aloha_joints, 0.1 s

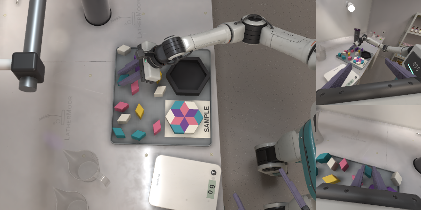R joints 57 42 -41 78 -134 69 20, 705 -345 946, 66 2 -75, 3 -100 0, 29. L joints 40 42 4 135 -73 83 16, 345 96 1184, 23 -91 -36, -88 -35 33, 128. Torso joints 350. Camera 635 259 2414, -3 -32 -95, -100 8 0
[0.699, 0.735, 0.068, 2.351, -1.272, 1.447, 0.286, 1.00, 0.999, 0.726, -0.709, 1.365, -2.332, 1.209, 0.343, 0.22, 0.350]

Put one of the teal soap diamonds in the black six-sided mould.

[0.698, 0.735, 0.068, 2.351, -1.272, 1.447, 0.286, 1.00, 1.001, 0.727, -0.708, 1.366, -2.332, 1.211, 0.343, 0.17, 0.350]
